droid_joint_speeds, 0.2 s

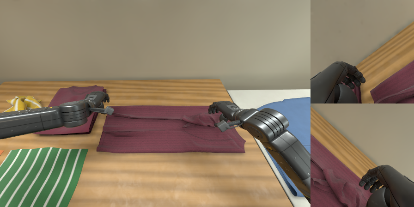R joints 8 49 -7 135 -148 75 -150, 419 -262 909, 21 3 -98, 97 14 21, 45, tips 15 16 125, 21 77 125, 4 77 125, -12 77 122, -27 79 110. L joints 85 63 -104 123 16 -59 88, 498 244 897, 32 0 -95, -95 -1 -32, 45, tips 15 -16 124, 21 -77 125, 4 -77 125, -13 -78 121, -27 -79 109. Torso joints 284. Base. Head 0 46. Camera 94 0 1373, 66 0 -75, 0 -100 0

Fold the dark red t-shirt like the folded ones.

[0.04, 0.01, 0.00, 0.01, 0.03, 0.05, 0.01, 0.53, 0.000, 0.000, 0.000, 0.000, 0.000, 0.000, 0.000, 0.000, 0.000, 0.000, 0.000, 0.000, 0.000, 0.000, 0.000, 0.02, 0.00, 0.02, 0.00, 0.07, -0.01, -0.05, 0.53, 0.000, 0.000, 0.000, 0.000, 0.000, 0.000, 0.000, 0.000, 0.000, 0.000, 0.000, 0.000, 0.000, 0.000, 0.000, -0.001, 0.000, 0.000, 0.00, 0.00, 0.00]
